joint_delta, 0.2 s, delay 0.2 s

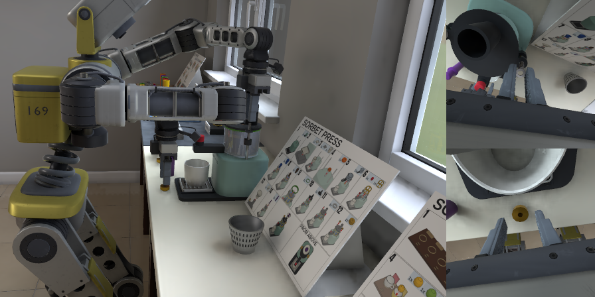R joints 91 0 -105 115 -96 77 -69, 240 58 43, 0 0 -100, 9 -100 0, 46. L joints 116 7 -101 72 117 -91 74, 463 -11 252, -1 1 -100, 18 -98 -1, 15. Torso joints 388. Base. Camera 142 -1063 497, 22 93 -30, 97 -21 8

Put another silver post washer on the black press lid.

L497499499499497503498495 B500500500
